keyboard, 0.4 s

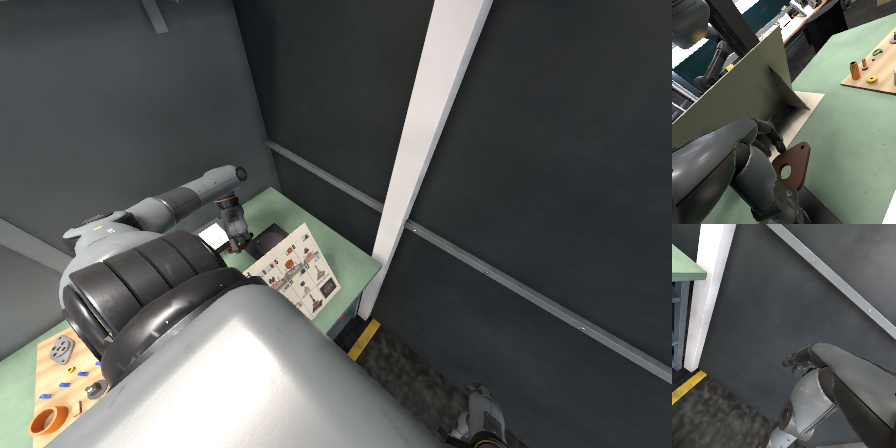R 308 713 -16, 0 100 1, 64 -1 77, 96, tips 17 -13 122, 29 106 123, 6 107 125, -18 107 121. L -336 657 440, -1 100 0, -44 -1 90, 31, tips 18 -14 111, 27 -79 111, 6 -45 64, -14 -43 57. Base. Head 40 52. Camera 1599, 0 78 62, 100 0 0

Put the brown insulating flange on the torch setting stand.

L> d31 r21 w35 x15
